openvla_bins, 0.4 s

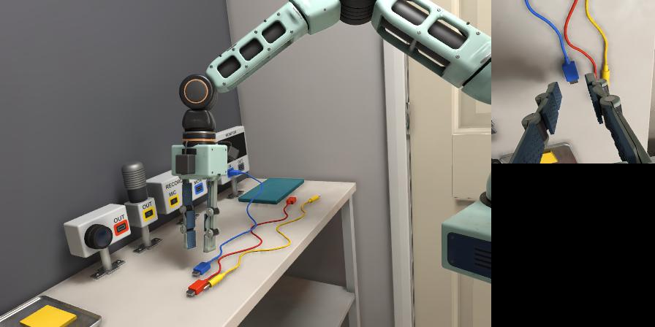R -90 146 721, 0 100 3, 85 1 -53, 37. Camera 360, -13 -97 -23

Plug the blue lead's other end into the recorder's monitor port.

129 133 130 128 128 128 57
